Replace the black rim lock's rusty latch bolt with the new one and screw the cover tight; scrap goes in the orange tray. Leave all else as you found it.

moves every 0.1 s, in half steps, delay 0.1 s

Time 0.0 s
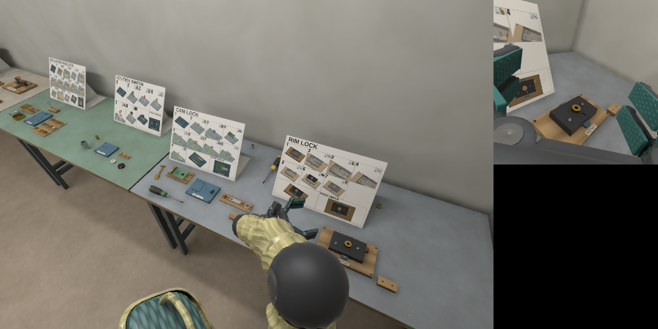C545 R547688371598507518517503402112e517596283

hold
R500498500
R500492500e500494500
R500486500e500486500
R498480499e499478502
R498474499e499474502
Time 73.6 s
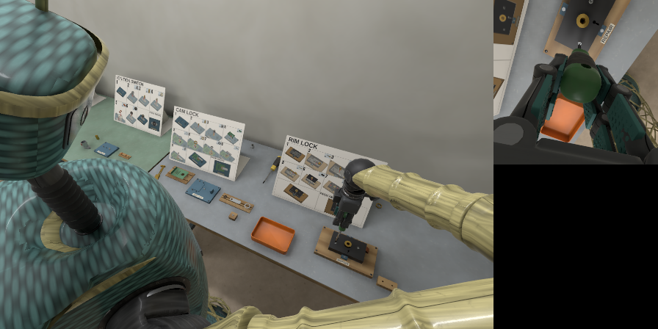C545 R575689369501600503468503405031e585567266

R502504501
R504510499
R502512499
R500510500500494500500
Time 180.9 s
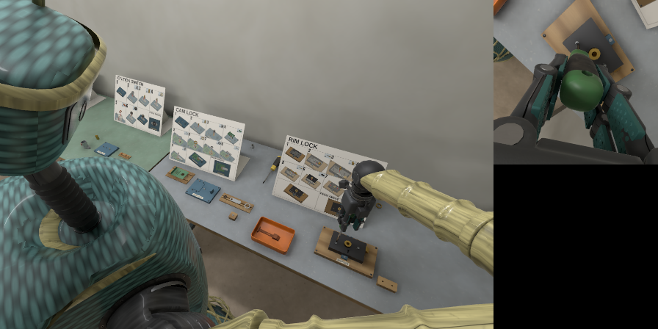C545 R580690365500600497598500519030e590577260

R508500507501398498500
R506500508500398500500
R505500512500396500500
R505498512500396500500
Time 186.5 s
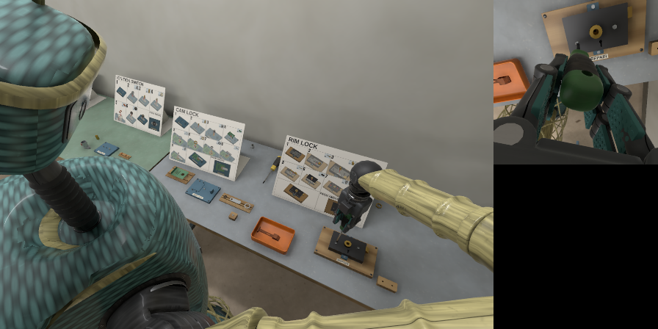C545 R577690366497600498563500422030e589575262

R507500496501398498500
R511500497500396500500
R513500500500396500500
R512500501500398500500
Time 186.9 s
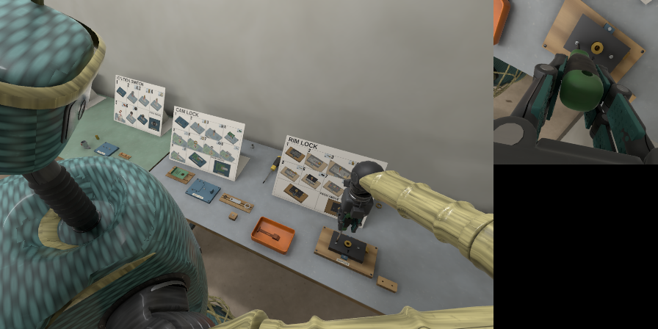C545 R579690365500600497599500488030e590578260

R510500503501398498500
R508498507501396498500e505516491
R508498509500396500500e506520495
R508500509500398500500
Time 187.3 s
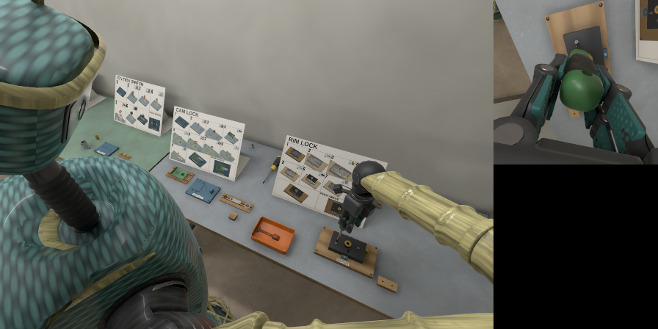C545 R582690366502600498579499561030e591581258

R505500510500398500500
R503500511501396498500
R500498513501396498500
R499498512500396500500
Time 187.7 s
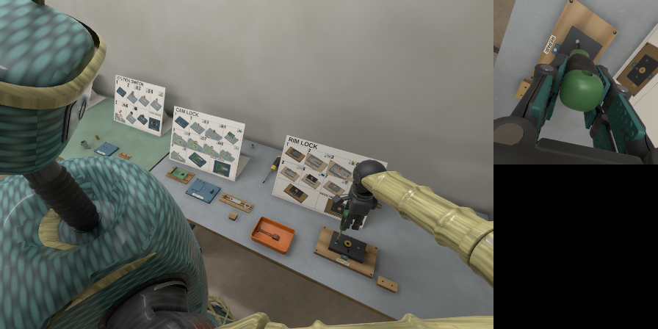C545 R583691368503600500514500599030e592584258

R499498512500396500500
R497500512500400500500
R496500507500432500500e502512499
Re502512499
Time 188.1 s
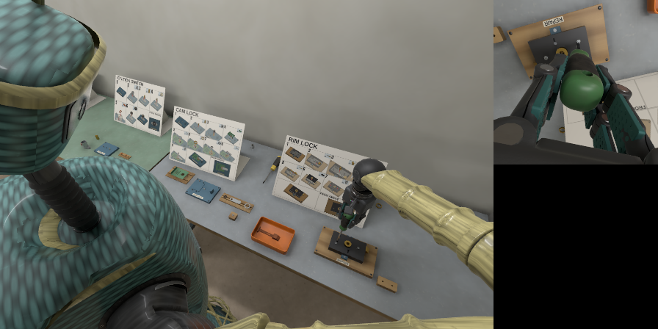C545 R583690370502600502443500582030e592586259

R498498501500494500500
hold
hold
R498504499
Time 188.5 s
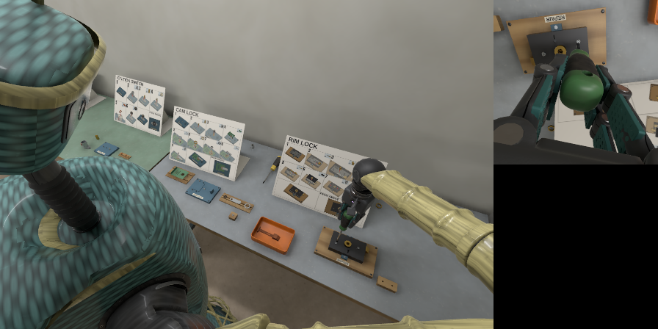C545 R582690370502600502439500579030e593587258

R496508499
R496510499
R498510499500508500500
R501508496500544500500
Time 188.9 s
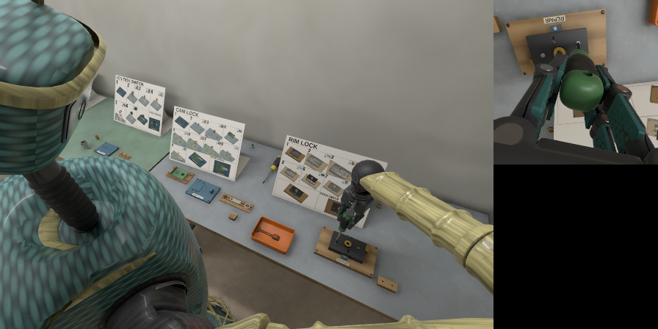C545 R582692370502600502439500579030e593588259

R502506492500582500500
R503506488500600500500
R501506488500604500500
R499506489500604500500e499496496
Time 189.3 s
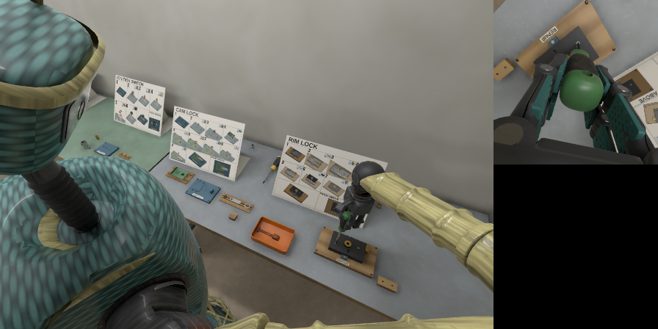C545 R583692368503600500494500600030e592586259

R497506491500604500500
R495506490500604500500
R492506491500604500500
R492506493500604500500
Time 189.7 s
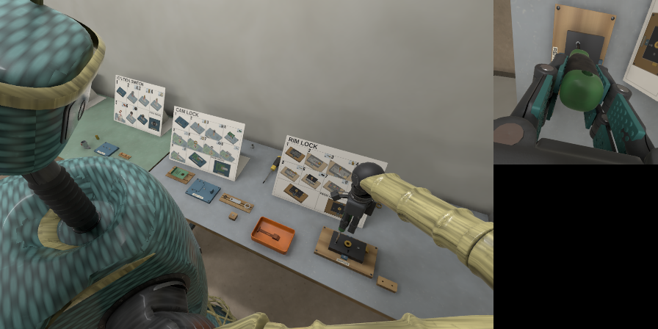C545 R582692366503600498566500575030e592584259

R489506495500604500500e499494498
R488506497500606500500e499494498
R488506499500606500500e499494504
R489506501500604500500
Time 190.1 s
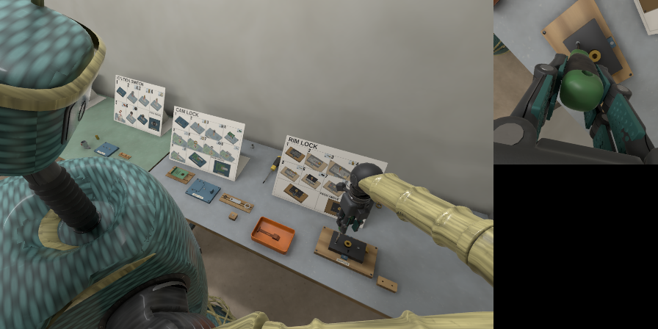C545 R580692365501600497600500508030e591582259

R489506503500604500500
R490506505500606500500
R489506507500604500500
R491506508500604500500e497490512
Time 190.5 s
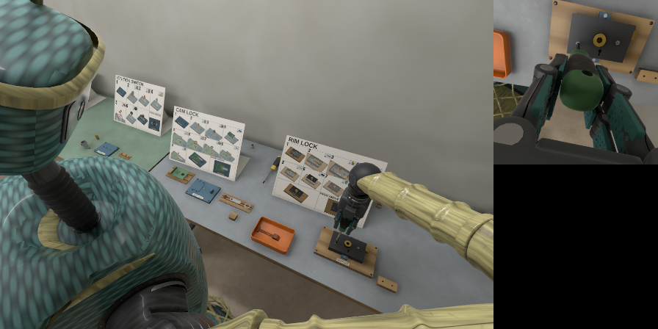C545 R577692365498600497576500436030e590579261

R493506510500606500500e497492512
R497506512500604500500
R499506512500604500500
R501506511500604500500
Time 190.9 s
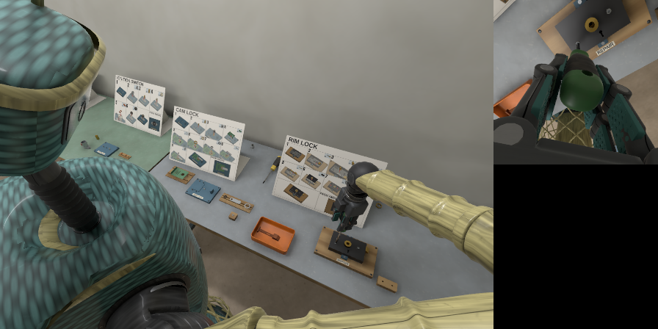C545 R576692368497600499510500400030e589576264

R503506511500606500500
R505506512500606500500e493482517
R505506510500604500500
R508506509500602500500
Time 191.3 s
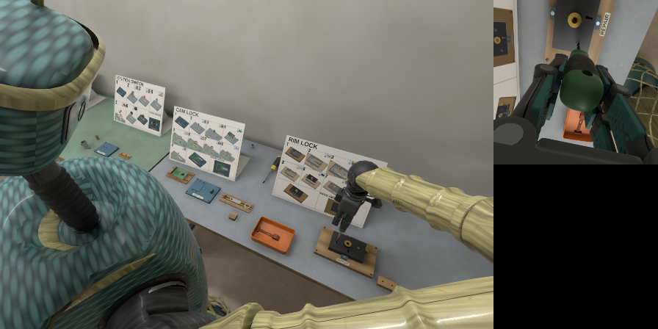C545 R577692370497600502437499422030e588571267

R507498506500574500500
R501488502
R496486499501476498500
R493490494501430498500
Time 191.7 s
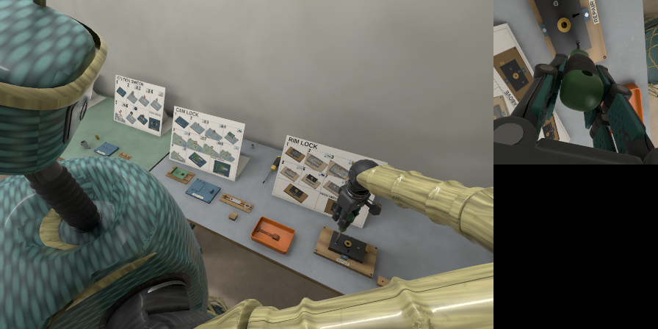C545 R578691371498600503412500453030e586567269

R492498491500404500500
R494500492500398500500
R495500490500396500500
R497500489500398500500e511530484
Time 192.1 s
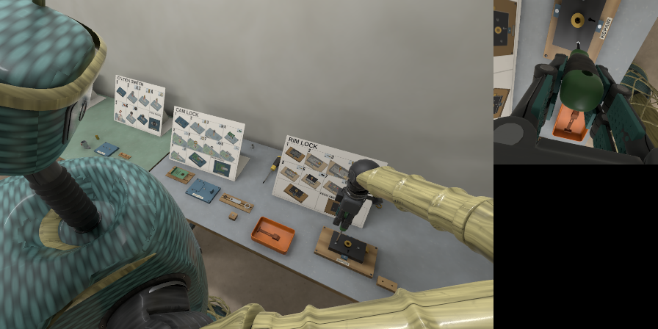C545 R576691369497600501464500407030e587571266

R499500489500398500500e511530484
R503500488500398500500
R505500491500396500500
R505500491501396498500
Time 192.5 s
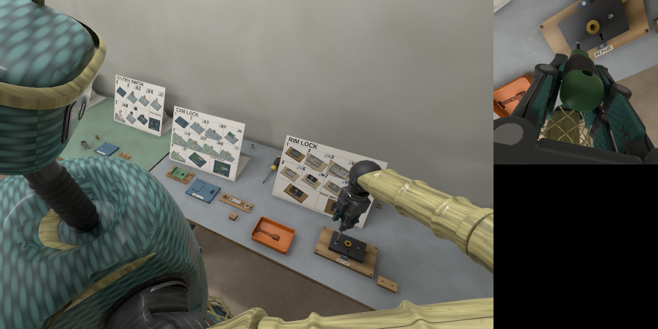C545 R577691367497600499539500408030e589576262

R506498493501398498500
R508498494500398500500
R511500497500396500500
R513500498500396500500
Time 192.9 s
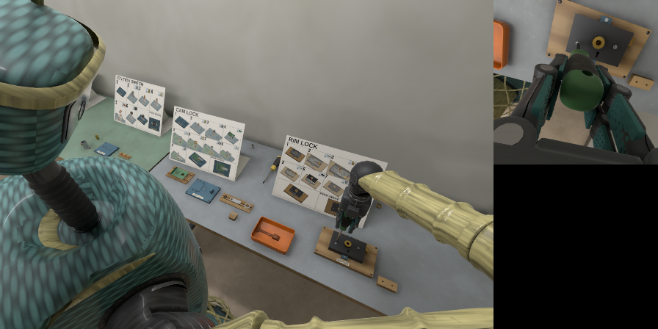C545 R578691365499600497592500462030e590579260

R511500499501396498500
R510498503501398498500e504518493
R509498505501398498500
R510500507500396500500
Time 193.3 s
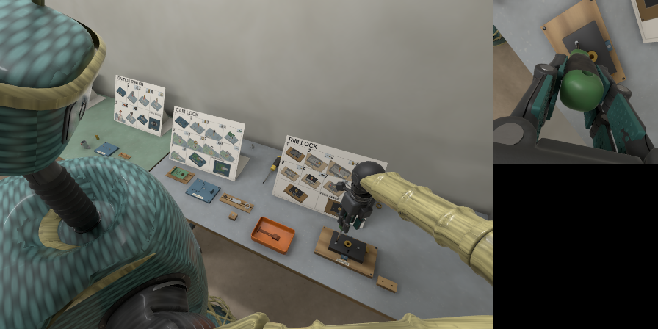C545 R581691365502600497593499537030e591582258

R508500509500396500500
R505500510500396500500
R505498512501398498500
R502498513501398498500
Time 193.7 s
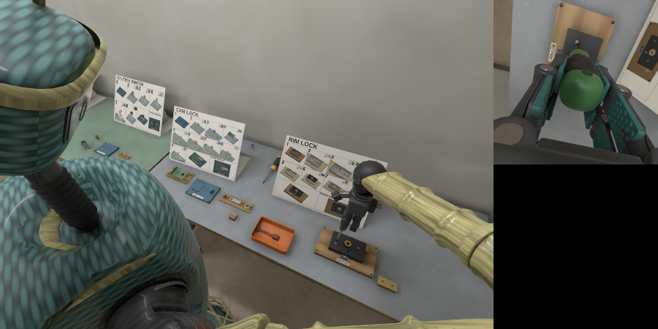C545 R583691367503600499540500592030e592585258

R500498513500396500500
R499500512500396500500e504516499
R497500512500398500500e504518499
R495500509501416498500
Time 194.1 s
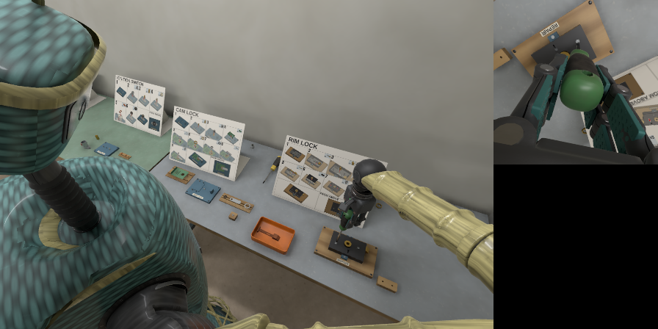C545 R583691370503600501464500593030e593587258

R496500505500456500500
R497498503500488500500
R498498501
hold
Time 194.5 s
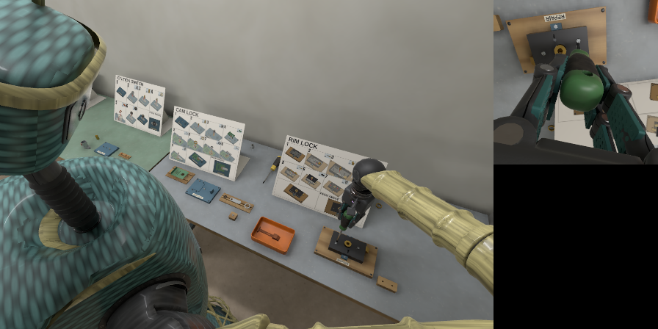C545 R583691371503600502439500579030e593588258

R498502499
R497506497
R495508496
R496510499
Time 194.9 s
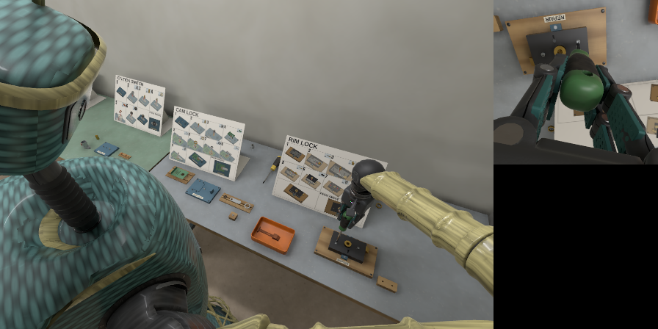C545 R582692370503600502439500579030e593589258

R499508498500520500500
R502506494500560500500
R505506491500592500500
R503504488499604502500e499498496
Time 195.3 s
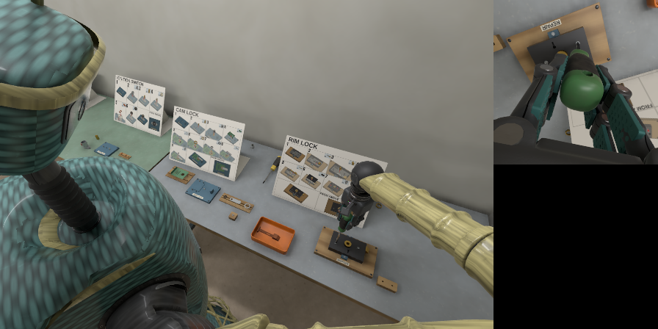C545 R582692369503600501464500593030e593588258

R501504490499604502500
R497504489500602500500
R495504490500602500500
R493504489500604500500
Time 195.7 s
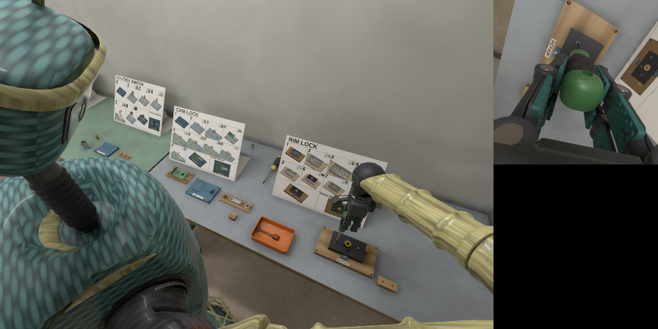C545 R582692367503600499539499592030e592586258

R492504491500606500500e499498502
R492504493499606502500
R489504495499606502500
R487504496500606500500
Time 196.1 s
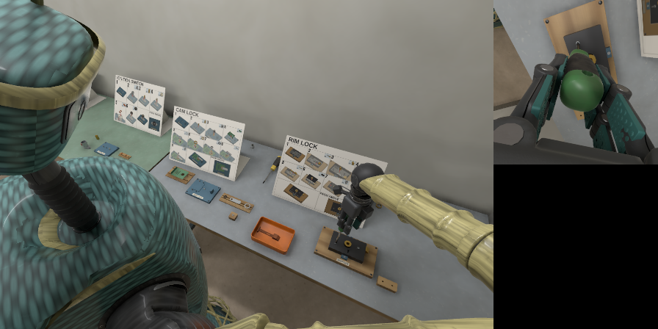C545 R581692365501600497593500538030e592585258

R485504500500606500500
R489504503499604502500e499494504
R490504505499604502500e500500506
R490506505500606500500
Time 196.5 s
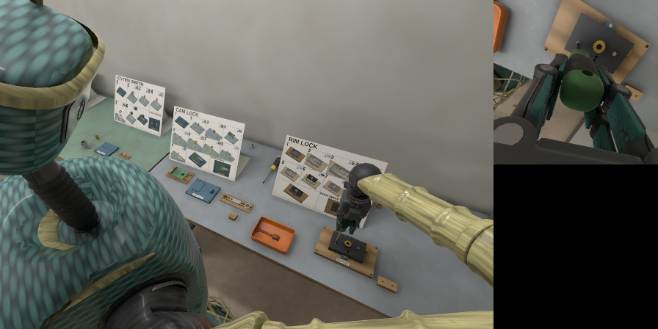C545 R578692365499600497592499461030e591582259

R489506507500604500500
R493506508500596500500
R495506509499590502500
R497506510499588502500
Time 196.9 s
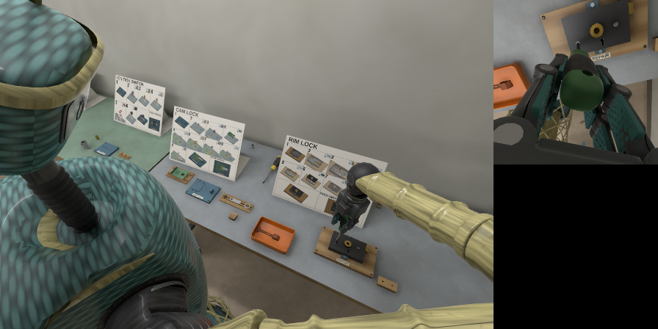C545 R576692366498600498543499410030e591579261

R497506510500588500500e497492510
R499506510500590500500
R502506509499578502500
R501506504499546502500
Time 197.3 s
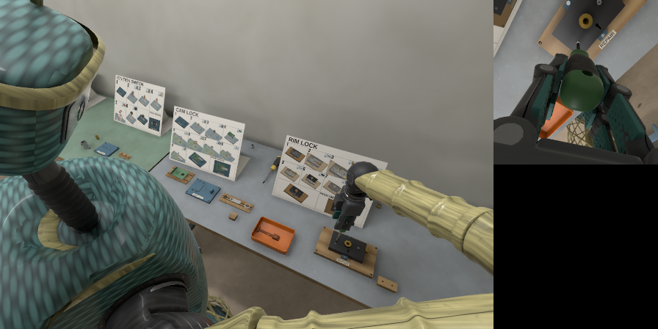C545 R576692369497600500483500401030e590577264

hold
R500506500
hold
R500504500500502500500
R499502498500494500500
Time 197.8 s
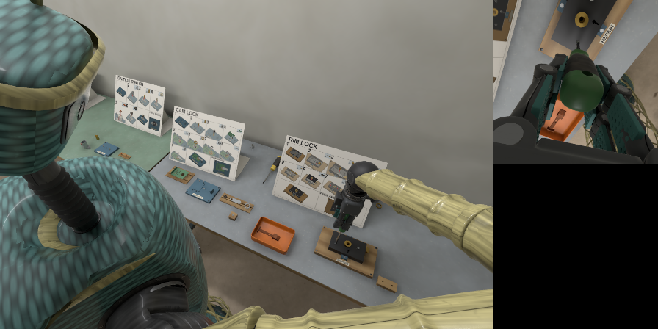C545 R576692369497600500472499404030e589576265

R501498498500490500500
R501492498
R501482498500486500500
R502476492501462498500
